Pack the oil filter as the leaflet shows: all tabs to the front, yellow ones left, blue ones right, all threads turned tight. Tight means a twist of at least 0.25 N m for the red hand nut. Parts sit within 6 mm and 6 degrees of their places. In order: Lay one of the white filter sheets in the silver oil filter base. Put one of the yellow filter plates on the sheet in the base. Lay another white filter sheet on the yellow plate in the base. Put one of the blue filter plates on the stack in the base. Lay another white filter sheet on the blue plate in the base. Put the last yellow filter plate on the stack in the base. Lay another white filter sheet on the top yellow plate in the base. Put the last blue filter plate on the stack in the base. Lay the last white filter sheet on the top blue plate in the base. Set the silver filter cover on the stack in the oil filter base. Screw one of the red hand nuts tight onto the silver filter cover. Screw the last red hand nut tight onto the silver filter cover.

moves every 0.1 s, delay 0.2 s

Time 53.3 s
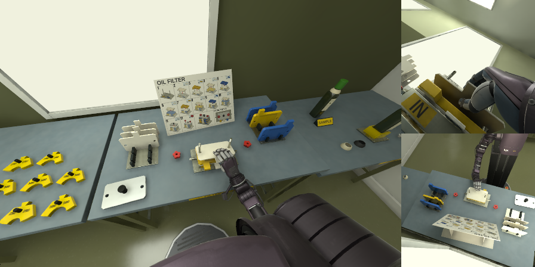C550 R518629324451521585481403513017t513524604i518554605m504553605r490553602l477556592e564622226 E480550

R501508488
R503510482
R504511478
R507506478498500499500
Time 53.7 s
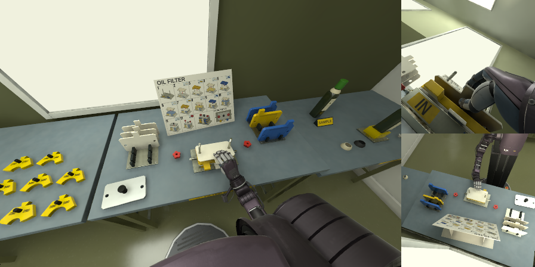C550 R519631321451521585481403513017t513524604i518554605m504553605r490554602l477556592e564621223 E480550

R511498483496500498500
R518485495492500496500
R524474510488500495500
R528466523484501493500
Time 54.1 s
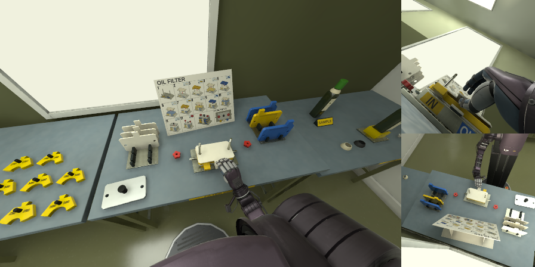C550 R523633313452525584479404516017t513524604i518554605m504553605r490554602l477556592e569616216 E480550

R530463532482502492500t500501500
R530464536482503491500
R530467539482504491500
R530472542482505491500
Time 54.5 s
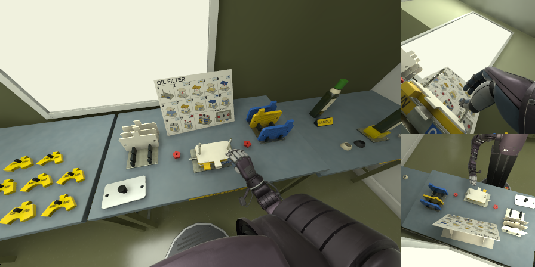C550 R534621322456547577471412537016t513524604i518554605m504553605r490554602l477556592e587606222 E480550

R531478544483506491500
R531484546484508490500
R531491547485509489500
R531497547485510489500
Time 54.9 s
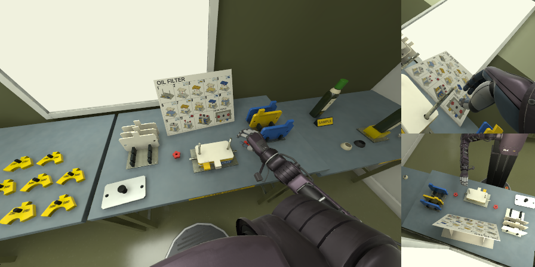C550 R547611337467568565464427558016t513525604i518554605m504553605r490554602l477556592e604590241 E480550

R532502547486511489500
R533507545487513488500
R534512542488513488500
R536514536488513488500
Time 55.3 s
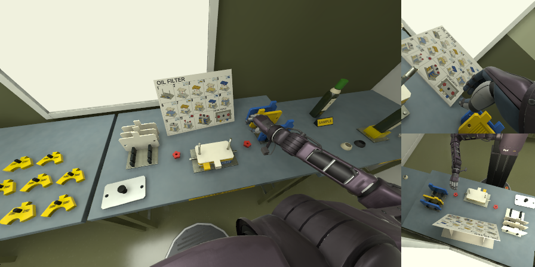C550 R560611355486584553463446576016t513525604i518554605m504553605r490554602l477556592e609574260 E480550

R539514530488513489500
R542509519488513489500
R546502508488511490500
R546494496488509491500
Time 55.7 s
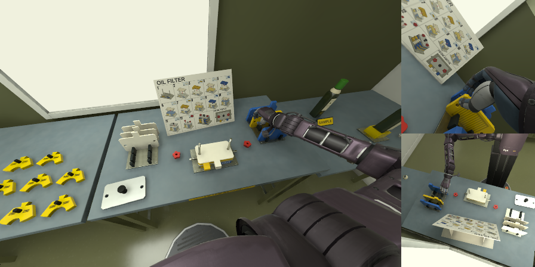C550 R575617367507592539471464589016t513525604i518554605m504553605r490554602l477556592e608562274 E480550

R544487486488507494500
R536485482490505496500
R524487484493502498500
R512491491496501498500
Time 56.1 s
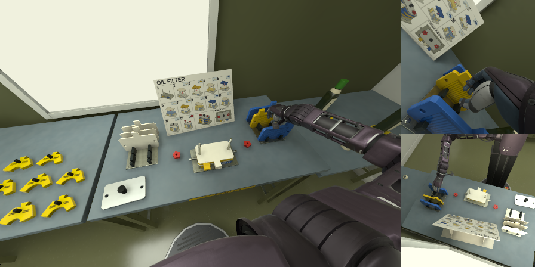C550 R593615365519596522479482596016t513525604i518554605m504553605r490554602l477556592e610564269 E480550

R505495496
hold
hold
hold
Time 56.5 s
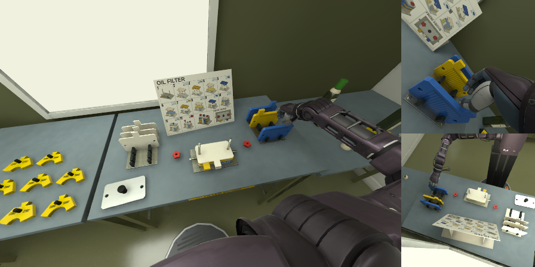C550 R598612362521596517480487597016t513525604i518554605m504553605r490554602l477556592e610565267 E480550

hold
R498508500498500500500t500495500i500505500m500506500r500506500l500505500
R498518500497500499500
R499530501495500499500i500505500l500505500
R499536501495500499500
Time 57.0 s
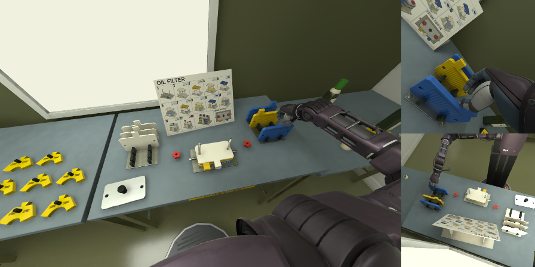C550 R598615362522596515480489597022t513522604i518557605m504557605r490558602l477559592e610564269 E480550

R499531501495500499500
R499521500
R499510499
hold
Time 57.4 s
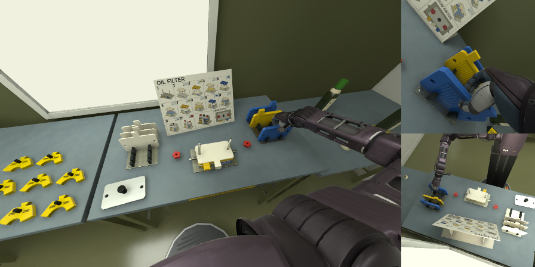C550 R598627362523597509480495598026t513520604i518559605m504559605r490560602l477561592e608559275 E480550

hold
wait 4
R499499499
hold
hold
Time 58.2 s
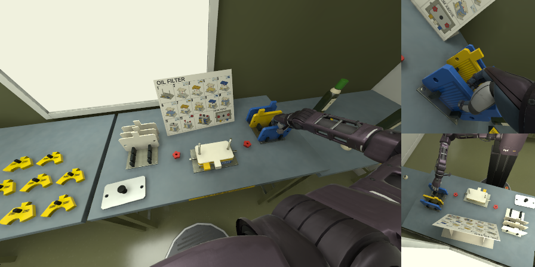C550 R598628362523597509480495598026t513520604i518559605m504559605r490560602l477561592e608558276 E480550

R499499499
hold
hold
Rt500504500i500495500m500496500r500495500l500496500
hold
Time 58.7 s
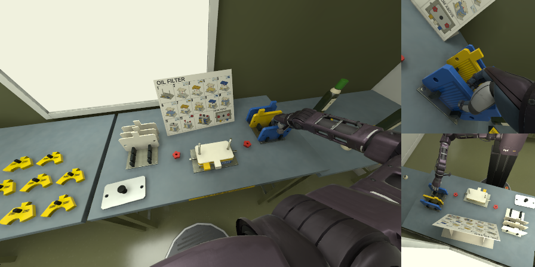C550 R598627362523597509480495598026t513520604i518559605m504559605r490560602l477561592e608559275 E480550

Rr500495500l500495500
Rt500503501i500495500m500496501r500495500l500495500
Ri500495500r500495500l500495500
Rt500503500i500495500m500496500r500495500l500495500
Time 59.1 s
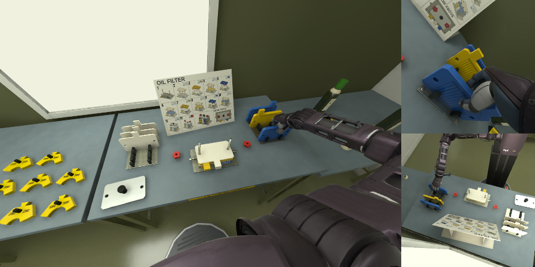C550 R598627362523597509480495598018t513524604i518554605m504555605r490554602l477556592e608559275 E480550

Rt500505500i500495500m500495500r500495500l500495500
Rt500506500m500495500r500495500l500495500
Rt500501500i500500499m500495500r500499500l500494500
Rt500504499i500498499m500499499r500498499l500495500
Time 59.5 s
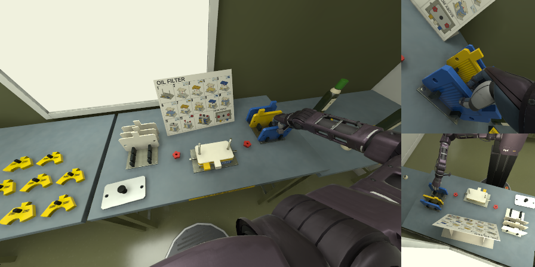C550 R598627362523597509480495598011t513526605i518550606m504550606r489549603l477550592e608559275 E480550

Rt502520492i499490496m500496497r500496499
Rt504535483i499482493m500493496r500495498
Rt506542474i499477489m500489494r501494497l500497499
Ri498477489r501492497l501497499
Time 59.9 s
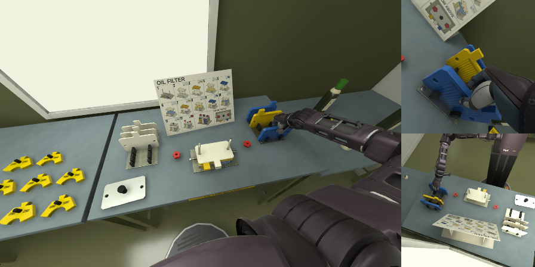C550 R598627362523597509480495598009t513528605i518549605m503549605r489549603l477546592e608559275 E480550

R499497499m501489495r501493497l501497499
R499492499t506540475
R498484500i499477488l501497499
R497474500m501488494
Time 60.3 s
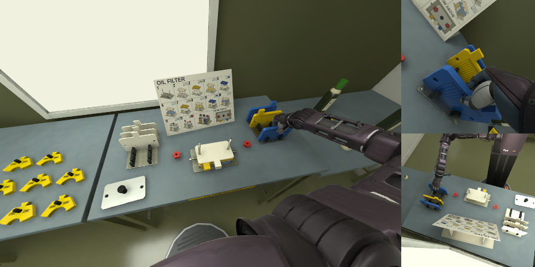C550 R598627361523597509480496598008t513529604i518549605m503549605r489549603l477545592e608559274 E480550

R490467501504501500500
R481465501508501500500
R469468501513501499500
R458474500517501499500t504539476i499474487l500501500
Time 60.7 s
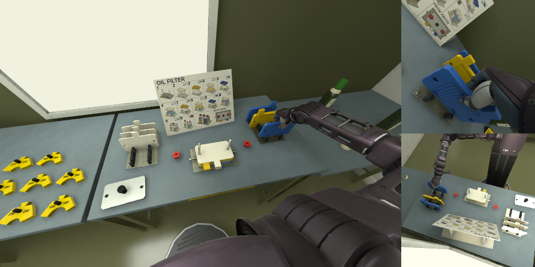C550 R595616362523596513480491598007t515529604i517550606m503548605r489547602l477543591e609563271 E480550

R450478497520500500500
R448482493521500501500t501538476i499473486r501497499
R449485489522499501500
R451487487522499501500
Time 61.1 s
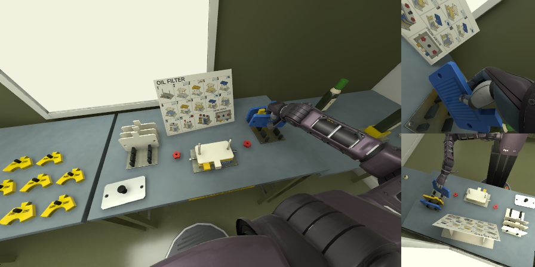C550 R578607362524590536481468593007t516530604i518551606m503548605r490546601l477544591e609569268 E480550

R453490485522499501500
R455492484522498502500
R456494482522498502500
R459496481522498502500t500537477l500499500
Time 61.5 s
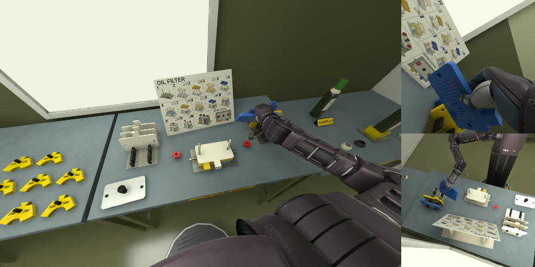C550 R560603357522576561480442579007t516530604i518551606m503548605r490546602l477544591e605584266 E480550

R461498479522498502500
R463501478522497502500
R464503476522497502500
R466505475522497503500e458540461
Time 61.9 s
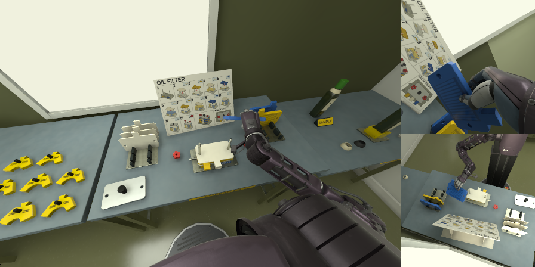C550 R544601350517556581481421558007t516530604i518551606m503548605r490546602l477543591e592606257 E480550

R468507474522497503500t499537477e459532460
R470509473521497502500e464523465
R470511471521497502500e474514474
R472512471522497502500
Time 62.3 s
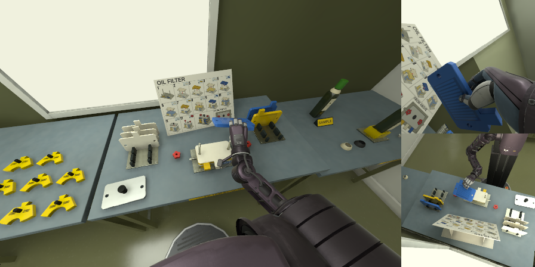C550 R532603341512531594483407533007t515530604i518551606m503548605r490546602l477543591e576619242 E480550

R473513470522496503500
R475514470522496503500
R478512473519496503500
R483510478516497502500t498537477i498472485
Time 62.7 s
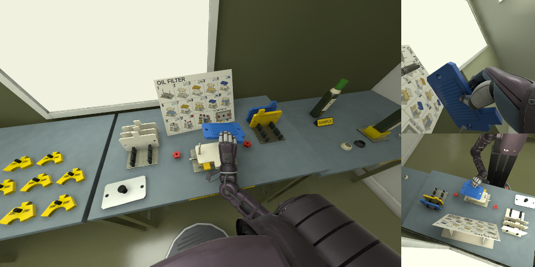C550 R521608330507505600486401506007t515530604i518550606m503548605r490546602l477543591e571621239 E480550

R490506486511499501500
R496503493
R499500499502500500500
hold
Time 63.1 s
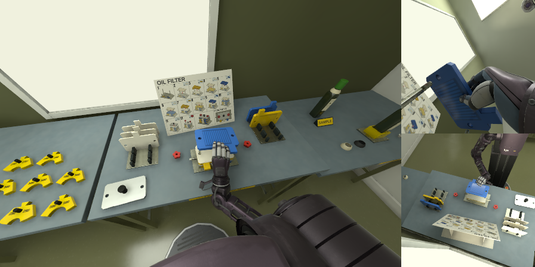C550 R517610323505489599488401490007t514529604i518550606m503548605r490547602l477543591e569623241 E480550

hold
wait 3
R500500500
hold
hold
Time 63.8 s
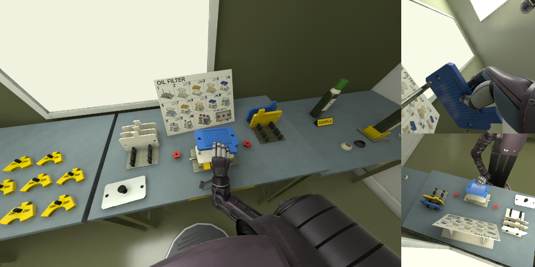C550 R517610323505489599488401490007t514529604i518550606m503548605r490547602l477543591e569623241 E480550

hold
R499499500t498537477l502504499
Rl501507500
Rl501507499
Ri498474486l500503500
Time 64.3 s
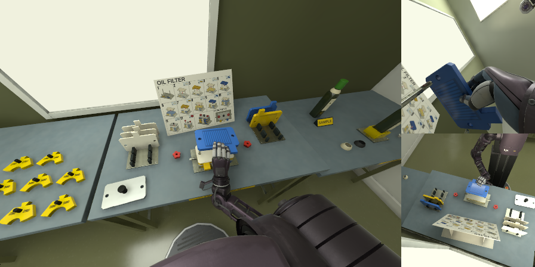C550 R517610323505489599488401490007t513529604i518550606m503548605r490547602l478545591e570623241 E480550

Rt501538477r500493497l500498500
Rt503538478r500492497l500496500
hold
hold
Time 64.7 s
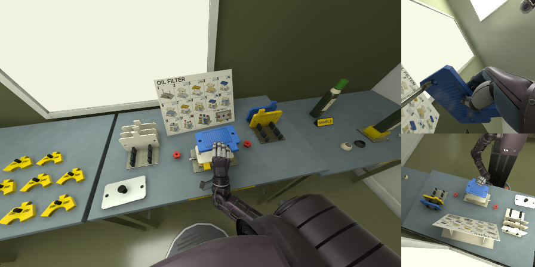C550 R517610323505489599488401490007t510528604i518548606m503549605r489550603l478549591e570623241 E480550

hold
R499501500501500501500
R499502500501500503500
R498503500501500506500
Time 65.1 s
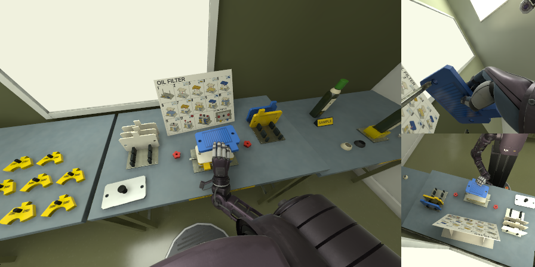C550 R517610323505489599488401490008t511528604i518548606m503549605r489549603l478546591e569623241 E480550

R498504500501499508500
R498505500501499508500e489505498
R498506500500500506500e488505495
R499507500499500503500e490504493
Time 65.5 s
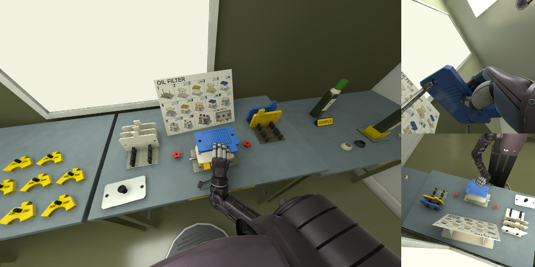C550 R517612323505488599498401488008t511528604i518548606m503549605r489549603l478546591e566624242 E480550

R499508500498500501500e493502493
R499508501498500500500e496501495
R499506501498500500500
R499504501498500499500
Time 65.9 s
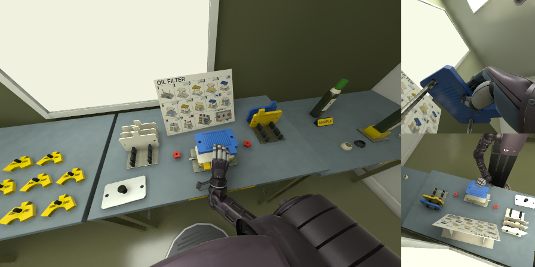C550 R517615324505491599501400490008t511528604i518548606m503549605r489549603l478546591e563625239 E480550

hold
hold
hold
R499502500498500500500
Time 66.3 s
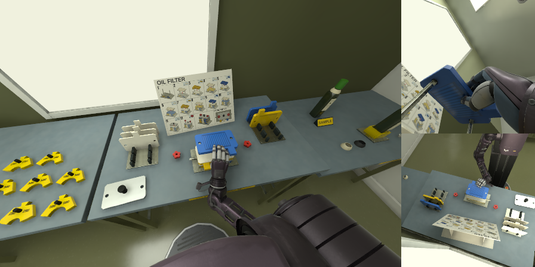C550 R517616324505492600500400492008t511528604i518548606m503549605r489549603l478546591e563625239 E480550

R499505500495500499500
R499509500491500498500
R499512500488500497500
R499513500486500497500l500499500
R499515499485500497500l500498500
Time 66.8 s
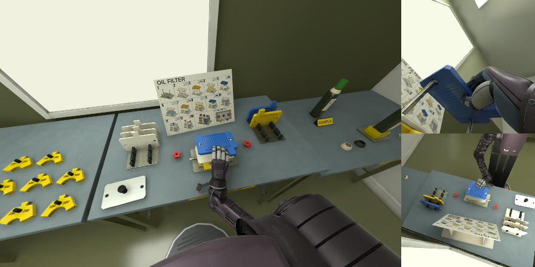C550 R517619324505501600498400501008t511528604i518548606m503549605r489549603l478546591e564625236 E480550

R499514500486500497500
R499514500487500497500l500498500
R499512500489500497500
R498510500490500497500
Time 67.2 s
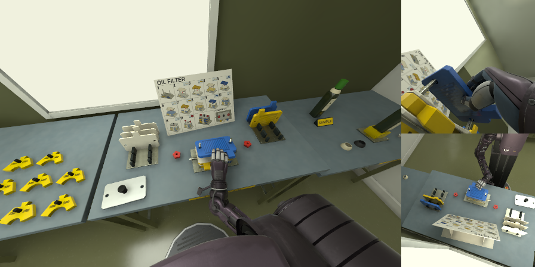C550 R517625324506519598495402520008t511528604i518548605m503548605r489548603l478545591e564624231 E480550

R498508500492500498500
R499506499494500499500l500504500
Rl501505500
hold
